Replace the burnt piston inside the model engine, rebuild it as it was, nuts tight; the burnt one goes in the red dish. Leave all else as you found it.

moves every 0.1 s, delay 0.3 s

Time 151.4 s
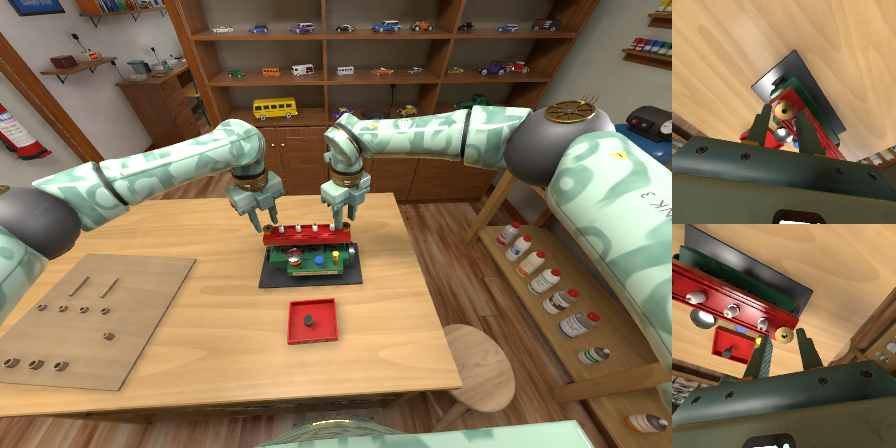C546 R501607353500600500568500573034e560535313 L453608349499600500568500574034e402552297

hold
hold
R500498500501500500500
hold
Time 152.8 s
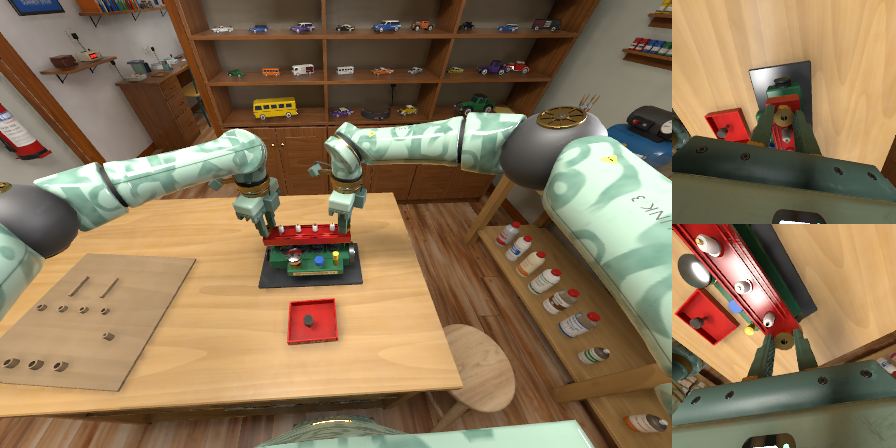C546 R502610352500600500532500595027e560537313 L453611349499600500532500595027e402552297

R500499499500556499500 L500498498500556500500
R500499499501557499500 L500498498499556500500
R500499499501557499500 L500498498499556500500
R499499499500557499500 L500498498500557500500
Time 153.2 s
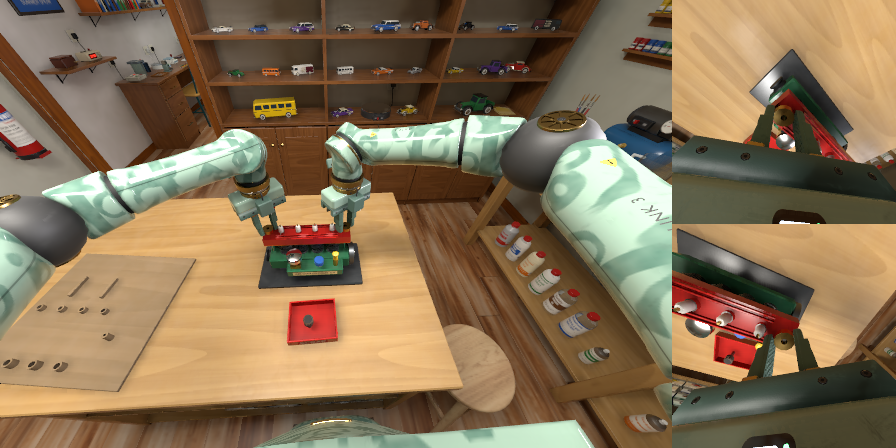C546 R502610352499600500585501552027e560538313 L452611349499600501586500552027e402556296

R499499499500557499500 L500498498500557500500
R498499499500556499500 L499498498499556500500e503512498
R498499499500557499500 L499498498499557500500
R498499499500557500500 L499498498500557500500
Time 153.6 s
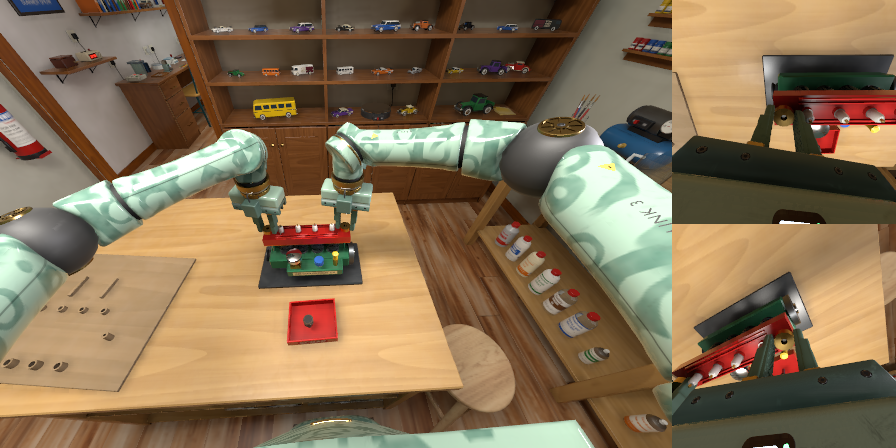C546 R502610352499600500595501470027e561540313 L453611350500600501595501470027e403560296

R498499499500557500500 L499498498500557500500
R498499500500557500500 L499497498500557500500
R497499500500556500500 L499497499500556500500e505511499
R497499500500554500500 L499497499500554501500
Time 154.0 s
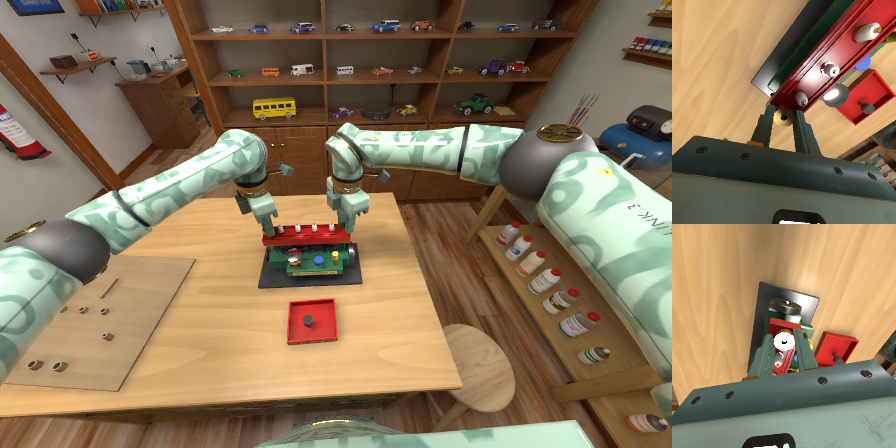C546 R502610352500600500541500409027e561542313 L453611349500600501541501409027e404565295

R497499501500546500500 L499497499500546501500
R497499501500535500510 L499497499500534500510
R497499501501519501507 L499497499500519500507
R498499501501507501500
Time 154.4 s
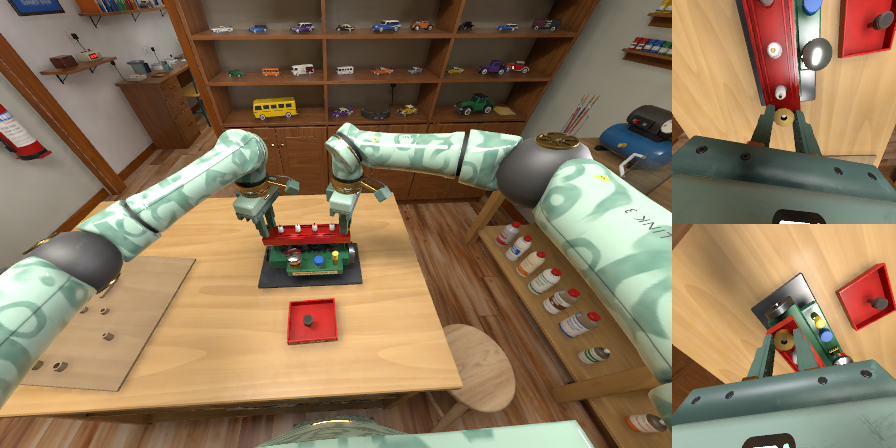C546 R502610352500600500460500408027e562545313 L453611349500600500460500408027e406570294

L499500499
R501499500500497500500 L500500499500496500500
R500495499500480500500 L500496500500480500500
R499491499500462501500 L500492500500462500500
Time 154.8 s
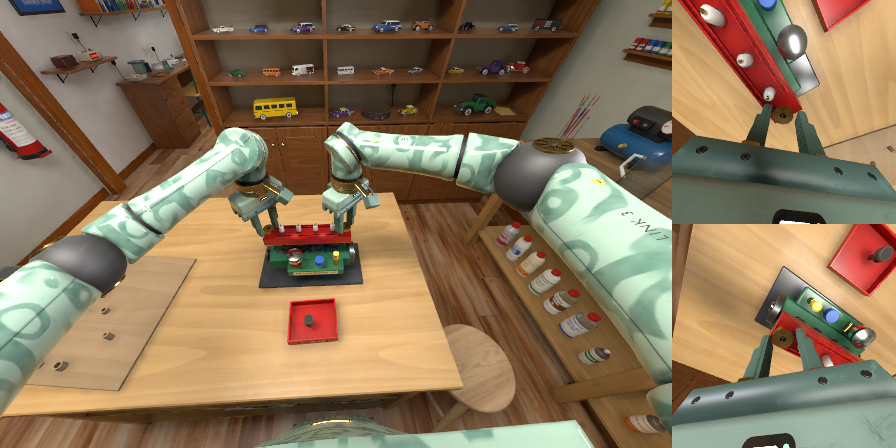C546 R502610352500600500433500426034e562546313 L453611349500600501432500426034e407571294

R500490499500451501500 L500491499500450500500e496486503
R501490500500446500500 L500490499500446500500e496486502
R500491500500445500500 L500490499500445500500
R500491499500444501500 L500491499500444500500
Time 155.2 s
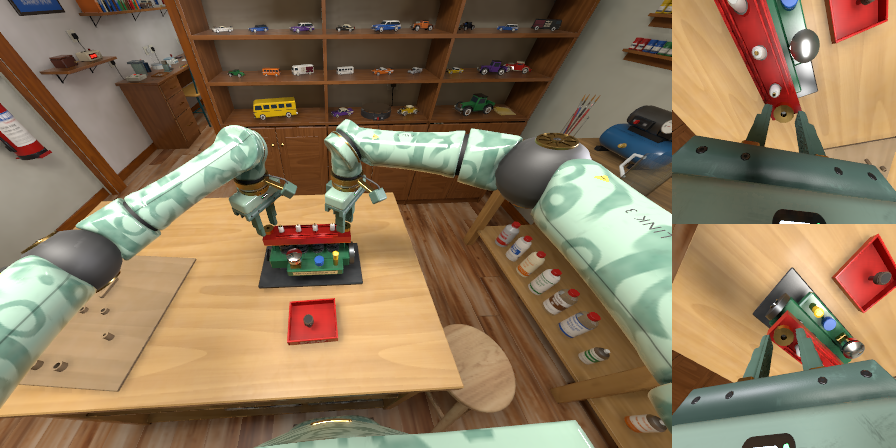C546 R501608352500600500457500410034e562544313 L453609349500600501457500410034e406568295

R500494499500444501500 L500494500500444499500
R500497500501444500500 L500497500500444499500
R500499499501445500500 L500499499500445500500
R500499499500444500500 L500499499500444500500
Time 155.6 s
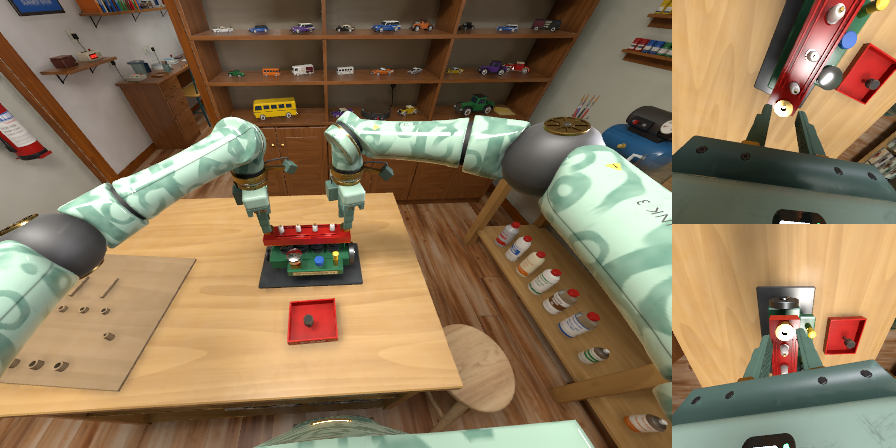C546 R502605352499600500538500407034e562539313 L453606349499600500538501407034e404561296

R500500500500444500500 L501499499500444500500e499492501
R500500500500444501500 L500499500500444500500
R500499500500444501500 L500500500500445500500
R500501500500444500500 L500501499500445500500
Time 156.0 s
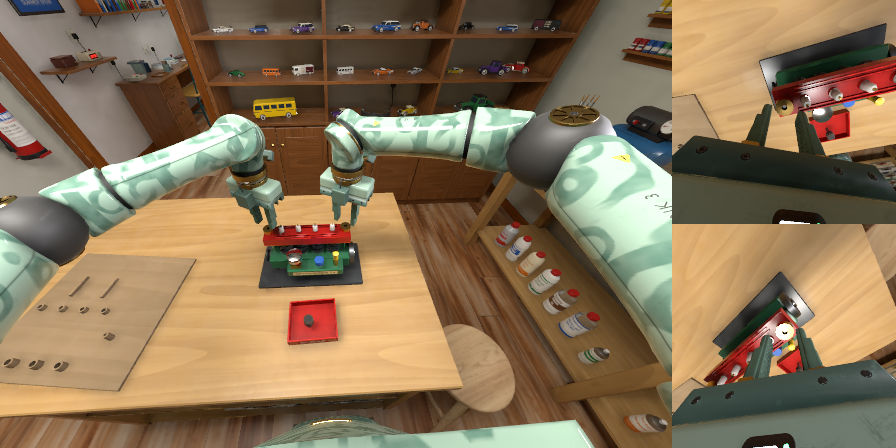C546 R502604352500600500594500467034e561536313 L453605349499600500594501467034e403555296

R500511499500445500500 L500511499500445499500
R500519499500446501500 L500519500501446499500
R500515499500455501500 L500515500500455500500
R500505500501466500466 L501505499500466500466
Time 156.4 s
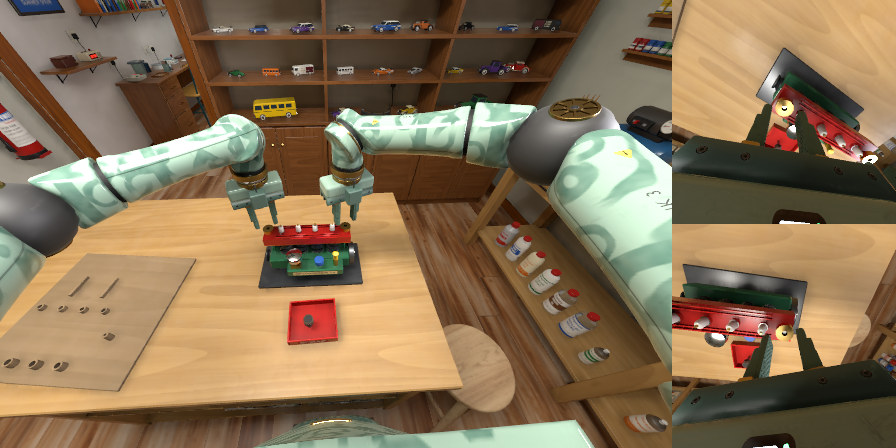C546 R502605352500600500587500549034e560535313 L453605349499600500587501549034e402551297

R500500499501481500500 L500499499500481500500
hold
hold
hold
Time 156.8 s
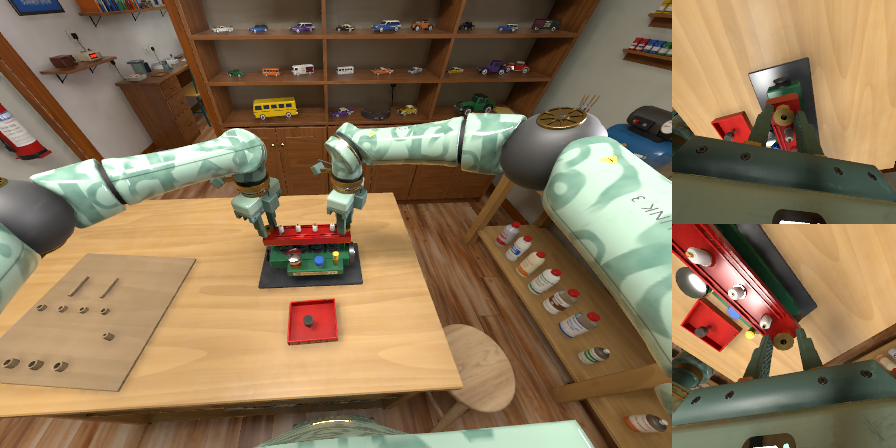C546 R502610352500600500537500593034e560537313 L453611349500600500537500593027e402550297

hold
R501499500500520500500 L500499499500521500500
R501499500500541500500 L500499499500541500500
R500499500500551500500 L500499498500551500500
R500499500500555500500 L500499498500555500500
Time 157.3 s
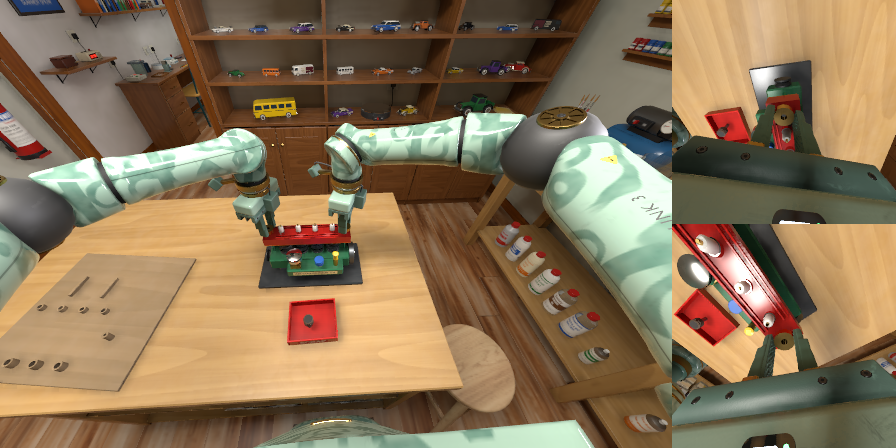C546 R501610352500600500532500595026e560537313 L453611349500600500532500595026e402549297

R500499499500556500500 L500499498500556500500
R500499499500555500500 L500499498500556500500
R500499499500556500500 L500499498500557500500
R499499499500556500500 L500499498500557500500
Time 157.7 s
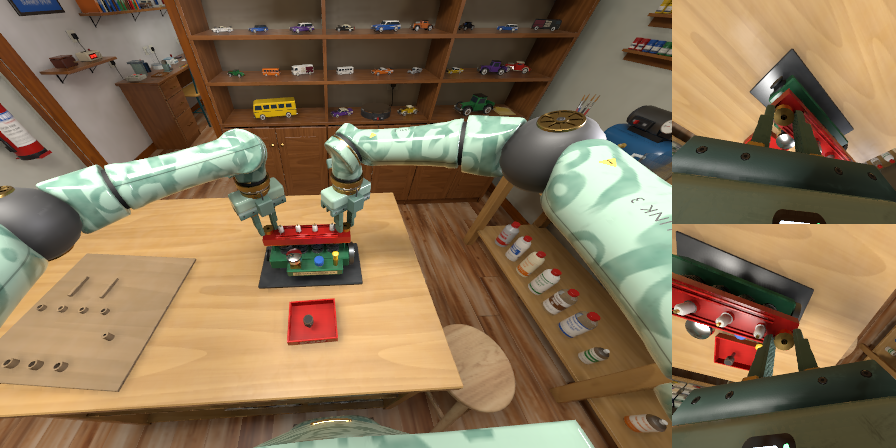C546 R501610352499600500586500551026e560538313 L453611349499600500586500551026e402553296

R499499499499556500500 L500499498499557500500e502514498
R498499499499555500500 L500499498499556500500
R498499499500555499500 L499499498500556500500
R498499499500556499500 L499499498500557500500
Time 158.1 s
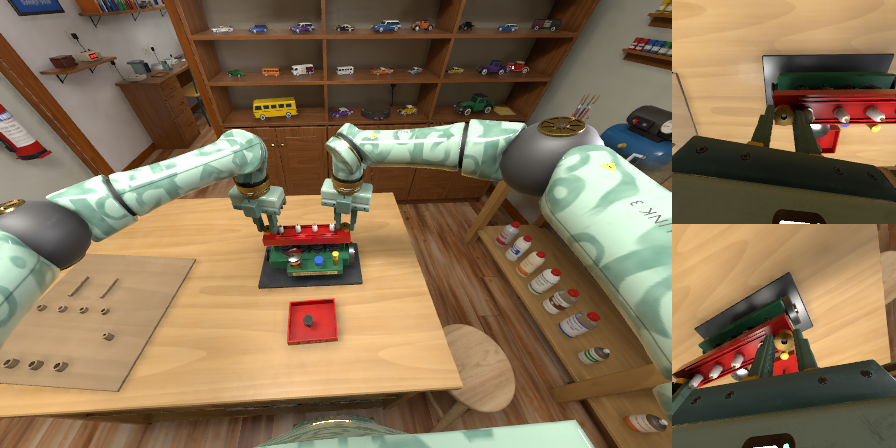C546 R502610352499600501595501469026e561540313 L453611349500600501595501470026e403558296

R498499499500556500500 L499499498499556500500
R497499500500556500500 L499498499499556500500
R497499500500556500500 L499498499500557500500
R497499500500553500500 L499498499500554500500
